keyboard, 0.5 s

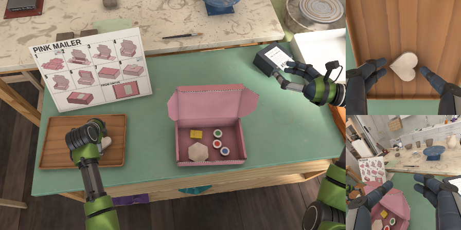R 313 609 436, -59 30 75, 81 20 55, 40, tips 0 -29 145, 12 28 147, -12 28 147. L -313 937 340, -7 100 0, 6 1 100, 65, tips 0 42 146, 12 -41 147, -12 -41 147. Base. Camera 1828, -3 90 44, 100 3 0

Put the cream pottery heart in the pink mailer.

R> x1 L> f5 x26 thumb 0 -9 0 index 0 9 0 middle 0 6 0
